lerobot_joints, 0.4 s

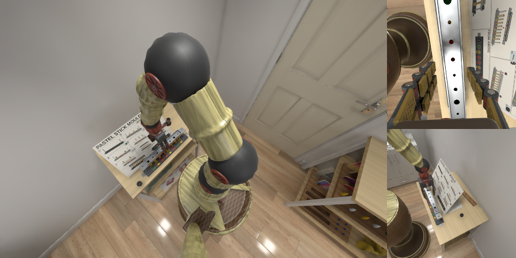R joints -1 -3 36 122 -1 24 -85, 397 6 967, 2 -1 -100, 100 -4 2, 55. Torso joints 280. Base. Camera 20 141 1755, 34 -38 -86, -75 -67 0
{"j1.pos": -1.3, "j2.pos": -3.2, "j3.pos": 35.7, "j4.pos": 122.0, "j5.pos": -1.3, "j6.pos": 24.4, "j7.pos": -85.0, "grip.pos": 42, "t1.pos": 279.9, "forward.pos": 0.0, "left.pos": 0.0, "turn_left.pos": 0.0}

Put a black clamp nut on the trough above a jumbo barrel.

{"j1.pos": -10.9, "j2.pos": -6.7, "j3.pos": 35.8, "j4.pos": 125.2, "j5.pos": -2.4, "j6.pos": 25.2, "j7.pos": -48.6, "grip.pos": 37, "t1.pos": 279.9, "forward.pos": 0.0, "left.pos": 0.0, "turn_left.pos": 0.0}
